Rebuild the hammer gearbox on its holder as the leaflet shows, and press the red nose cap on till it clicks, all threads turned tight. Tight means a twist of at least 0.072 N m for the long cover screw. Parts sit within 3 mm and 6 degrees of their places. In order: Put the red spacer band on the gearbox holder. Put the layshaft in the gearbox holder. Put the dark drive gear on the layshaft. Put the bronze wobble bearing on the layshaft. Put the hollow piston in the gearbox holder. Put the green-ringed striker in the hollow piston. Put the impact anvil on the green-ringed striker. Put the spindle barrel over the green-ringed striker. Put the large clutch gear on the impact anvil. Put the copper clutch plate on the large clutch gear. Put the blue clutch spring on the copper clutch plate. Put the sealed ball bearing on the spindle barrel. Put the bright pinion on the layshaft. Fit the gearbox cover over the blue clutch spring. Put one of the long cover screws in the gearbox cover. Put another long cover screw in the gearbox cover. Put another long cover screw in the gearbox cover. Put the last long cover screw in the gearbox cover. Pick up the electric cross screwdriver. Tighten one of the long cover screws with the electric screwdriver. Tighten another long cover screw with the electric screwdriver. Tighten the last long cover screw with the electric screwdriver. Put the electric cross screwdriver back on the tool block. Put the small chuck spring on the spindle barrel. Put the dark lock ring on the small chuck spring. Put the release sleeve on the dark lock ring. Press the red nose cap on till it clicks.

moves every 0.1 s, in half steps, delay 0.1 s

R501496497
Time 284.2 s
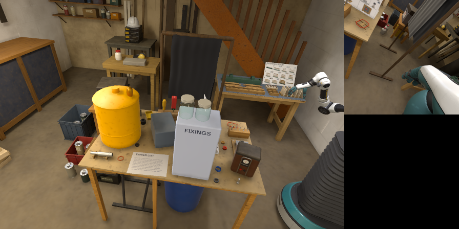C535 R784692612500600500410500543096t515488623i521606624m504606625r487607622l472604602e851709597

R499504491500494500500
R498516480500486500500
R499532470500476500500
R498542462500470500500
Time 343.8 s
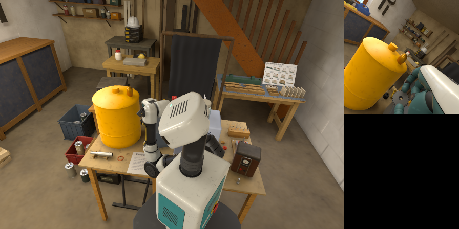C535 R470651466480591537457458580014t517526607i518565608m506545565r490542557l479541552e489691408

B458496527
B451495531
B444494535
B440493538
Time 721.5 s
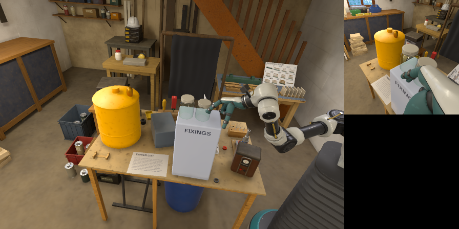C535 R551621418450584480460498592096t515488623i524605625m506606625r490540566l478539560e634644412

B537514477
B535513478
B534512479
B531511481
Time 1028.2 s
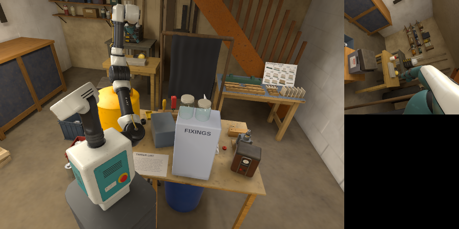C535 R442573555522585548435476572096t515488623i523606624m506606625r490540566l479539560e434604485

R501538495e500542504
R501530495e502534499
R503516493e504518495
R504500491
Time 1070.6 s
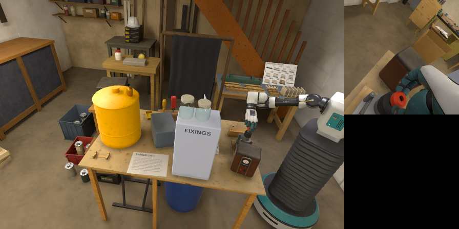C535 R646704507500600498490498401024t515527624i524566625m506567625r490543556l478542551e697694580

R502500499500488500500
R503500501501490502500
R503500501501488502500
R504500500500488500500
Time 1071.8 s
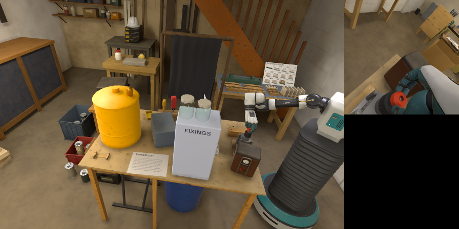C535 R646706507500600498505498400024t515528624i524566625m506567625r490543556l478542551e696696576

R502506499t504531488i498484494
R502508499
R502512499
R502516499
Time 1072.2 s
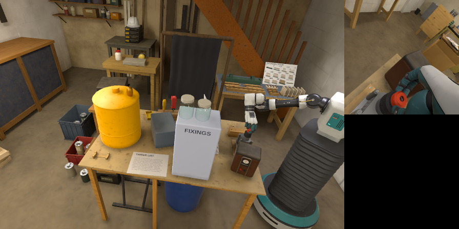C535 R646707507499600498505498400022t515528624i524565624m505566624r490543556l478542551e696697576

R502518499
hold
Rt504532487i498486496
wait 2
R502512499
R502506499
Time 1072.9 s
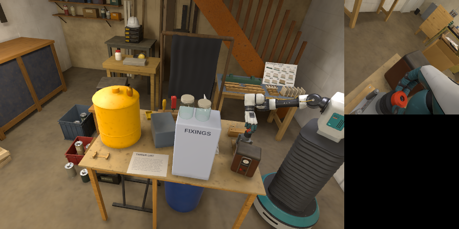C535 R646708507499600498505498400022t515528624i524565624m505566624r490543556l478542551e697697577

R502500499
R502496499
R502492499
R503488498
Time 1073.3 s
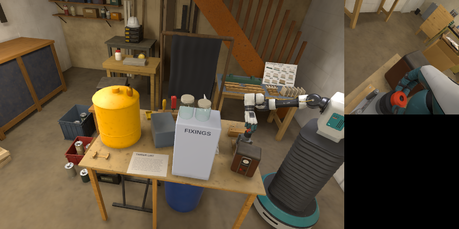C535 R646707507500600498505498400022t515528624i524565625m505566625r490543556l478542551e696696576

R503488498
hold
hold
Rt502524491i498488496m500488495
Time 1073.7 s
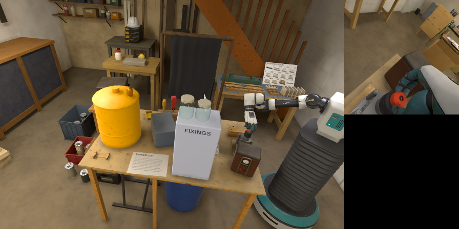C535 R646707507500600498505498400022t515528624i525565625m505566625r490543556l478542551e696697576

Rt501508498i499496499m500496499
Rt500499500i500501500m500501500
Rt500497500i500503500m500503500
Rt500496500i500505500m500505500
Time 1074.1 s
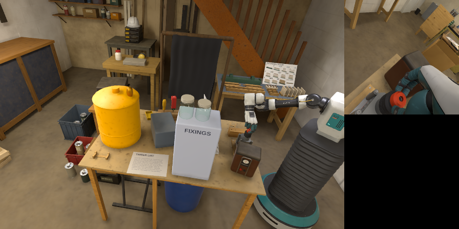C535 R646707507500600498505498400025t515526624i524566625m505567625r490543556l478542551e696696576

Rt500491500i500510500m500509500r500498503l501498502
Ri499507500m501506500r500497504l500498505
Rt500496500i499503500r500498507l501498505
R503494501l500499502
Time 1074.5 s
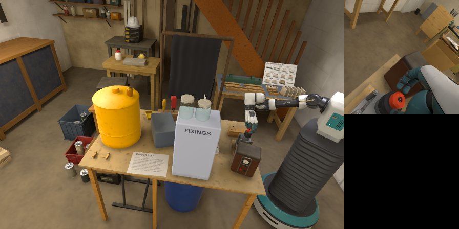C535 R646706507500600498505498400042t515518624i524575625m506575625r490541559l479540553e696696576

R503472501r500500504l500500502
R503444501l500500502
R503416498r500500502
R503402498l501500502
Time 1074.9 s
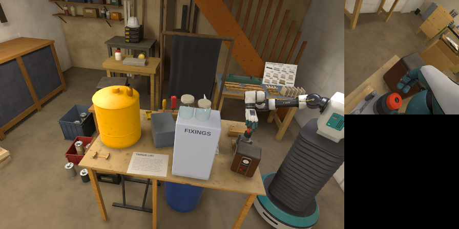C535 R646701507500600498505498400042t515518624i524575625m506576625r490540564l478539557e694695574

R503412498
R504432500
R504460500l500500501
hold
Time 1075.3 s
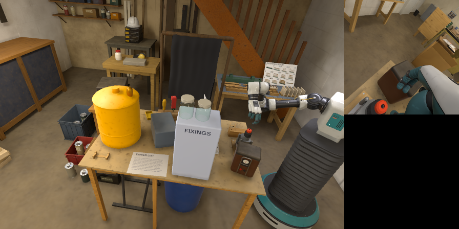C535 R646684507500600498505498400042t515518624i524575625m506576625r490540566l479539559e689690566

hold
hold
hold
hold
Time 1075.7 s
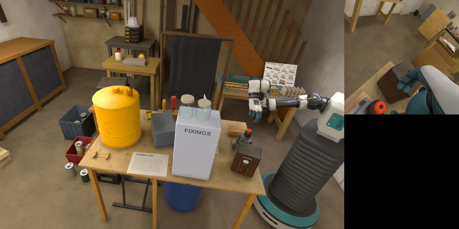C535 R646682507500600498505498400042t515518624i524575625m506576625r490540566l479539560e688690564

R502498499
hold
hold
hold
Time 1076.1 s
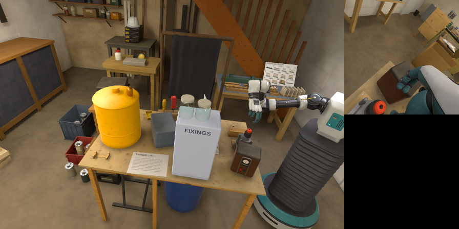C535 R646683507500600498505498400042t515518624i524575625m506576625r490540566l479539560e688690564

hold
hold
hold
hold
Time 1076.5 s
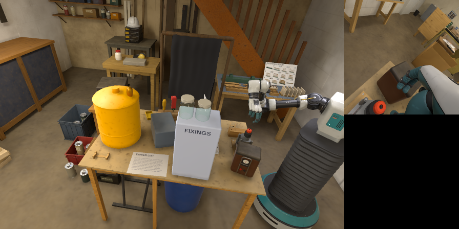C535 R646683507500600498505498400042t515518624i524575625m506576625r490540566l479539560e688690564

done
